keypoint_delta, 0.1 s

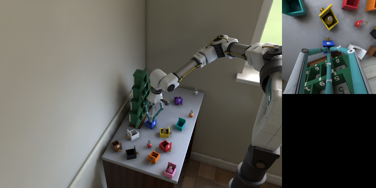R 49 1072 1047, -12 99 -6, -94 -13 -32, 9, tips 0 -9 199, 9 5 199, -11 7 199. Base. Camera 1912, -1 64 77, 100 1 0

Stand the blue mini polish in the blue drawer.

R500509501491498497508500502t500509497i488494495m511493495 B500500500
